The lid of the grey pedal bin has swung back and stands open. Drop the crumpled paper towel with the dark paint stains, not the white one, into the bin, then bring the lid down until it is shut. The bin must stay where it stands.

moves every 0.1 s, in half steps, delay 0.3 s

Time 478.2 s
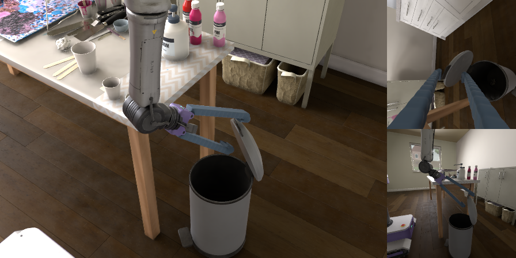C544 R526747500562561549458579455090e465575450

R413556481507482507500
R417566481505484508500
R425574481505484508500
R433578483504484507500
R446578485504486507500
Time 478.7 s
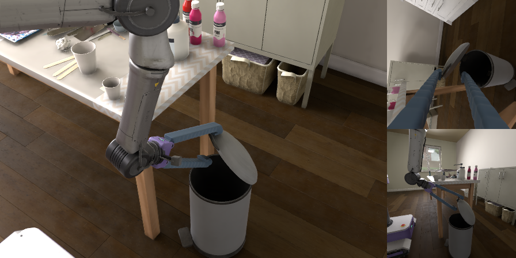C544 R505759496551556565468583454090e472594434

R460570489503488505500
R475558494503490505500
R488538496500494504500
R496522498
R500510500
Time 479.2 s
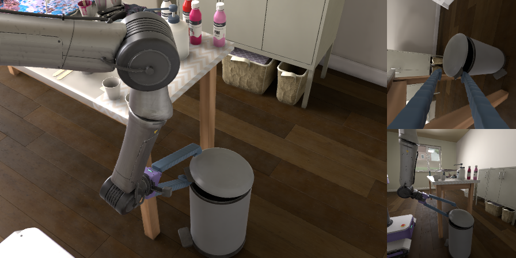C544 R489780493539555573469583454090e472617420

R500506500498500501500
R500504500
R500502500500498500500
R502502499
R502502499
